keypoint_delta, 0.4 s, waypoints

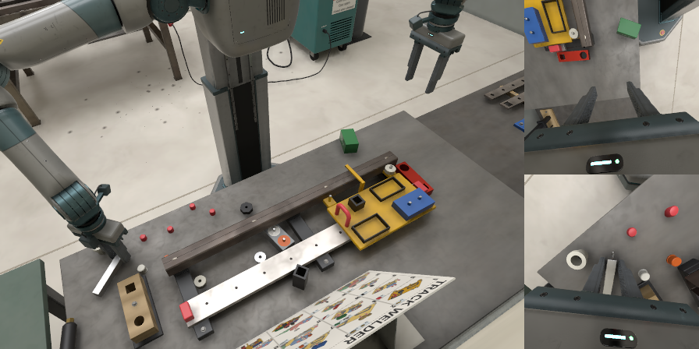R -442 817 425, 0 100 0, 96 0 -29, 31. L 441 577 843, 0 100 0, -48 0 88, 69. Base. Camera 835, -4 76 65, 100 5 0

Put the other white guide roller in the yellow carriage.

R510430500500500500500500500 L500500500 B500500500
